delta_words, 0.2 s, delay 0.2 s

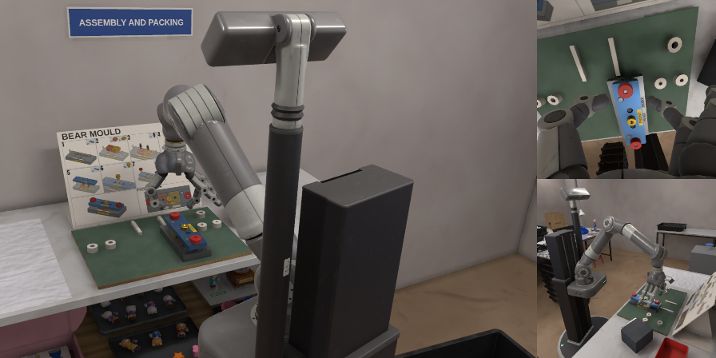R -232 707 1481, -1 100 2, 96 0 30, 60, tips 0 -40 166, 30 125 157, 0 43 173, -30 124 158. Base. Camera 812, 2 38 92, 100 -6 0

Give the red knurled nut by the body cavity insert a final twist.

R right 18 up 52 near 31 tipaway 9 ccw 7 tipleft 3 open 31t500481511i500500500m500512505r500501499 B500500500
